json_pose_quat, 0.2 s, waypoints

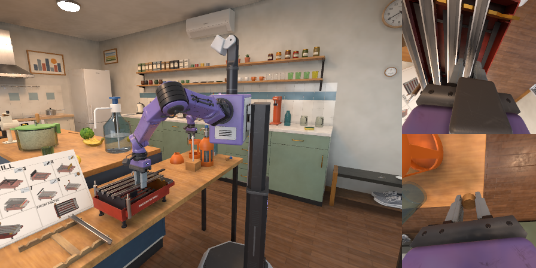R 521 -562 108, 0 0 -100, 99 -14 0, 30. L 391 389 124, 1 3 -100, -97 24 0, 27. Base. Camera -172 1138 540, 33 -92 -20, -94 -33 -1
{"right": {"position": [0.521, -0.562, 0.108], "rotation": [0.002, -0.754, -0.657, 0.001], "gripper": 0.030}, "left": {"position": [0.391, 0.389, 0.124], "rotation": [0.013, -0.618, 0.786, 0.011], "gripper": 0.027}, "base": [0.000, 0.000, 0.000]}

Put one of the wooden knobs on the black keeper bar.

{"right": {"gripper": 0.020}, "left": {"position": [0.396, 0.393, 0.151], "rotation": [0.013, -0.630, 0.776, 0.012]}}
